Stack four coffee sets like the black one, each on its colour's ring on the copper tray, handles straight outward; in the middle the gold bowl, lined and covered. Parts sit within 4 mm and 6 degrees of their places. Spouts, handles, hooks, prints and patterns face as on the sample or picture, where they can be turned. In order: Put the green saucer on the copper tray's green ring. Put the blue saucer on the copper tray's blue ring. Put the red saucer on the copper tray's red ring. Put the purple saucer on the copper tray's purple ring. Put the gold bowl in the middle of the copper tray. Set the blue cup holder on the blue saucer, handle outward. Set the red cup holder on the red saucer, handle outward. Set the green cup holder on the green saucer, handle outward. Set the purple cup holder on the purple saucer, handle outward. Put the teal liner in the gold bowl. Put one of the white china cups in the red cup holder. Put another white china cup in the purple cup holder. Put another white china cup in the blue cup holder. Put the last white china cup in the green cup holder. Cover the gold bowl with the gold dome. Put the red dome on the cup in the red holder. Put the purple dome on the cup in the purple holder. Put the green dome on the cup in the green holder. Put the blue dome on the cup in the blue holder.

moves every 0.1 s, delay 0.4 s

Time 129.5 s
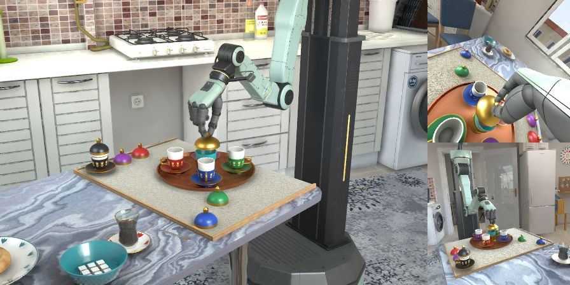C519 R497632651497600497431495428001t520542648i522570650m508554576r487552568e564624734

Rt499500500
Rt500499500i500501500
Ri500501500
Rt500497500i499503500
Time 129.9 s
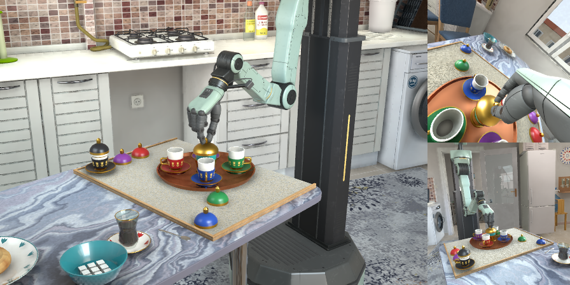C519 R497638653496600497431495428002t520541648i522570650m508554576r487552568e566624737

hold
Ri500503500m500500502r500499502
Ri500502500m500499506r500498506
R500499500t500499500m500499505
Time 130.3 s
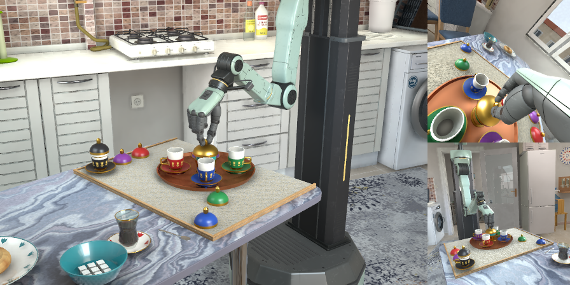C519 R497638653496600497431495428004t520540648i522572650m508554576r487552568e567624737

R500496500i499501500m500499508r500499506
R500490500m500500506r500499506
R498485501t500499500m500500506r500499505
R486488509r500499504
